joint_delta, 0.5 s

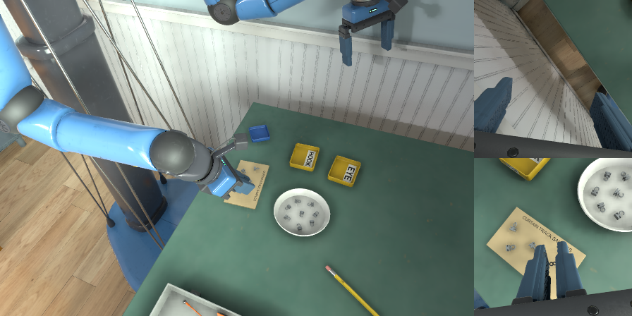R joints -8 -17 107 27 -66 128, 401 -74 46, 34 47 -81, 81 -58 0, 13. L joints 14 16 103 3 -106 122, 546 319 181, 22 0 -98, -69 -70 -15, 94. Torso joints 756. Camera 624 -459 647, -34 56 -75, 89 45 -7

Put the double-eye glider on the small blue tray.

R480499513491497525496
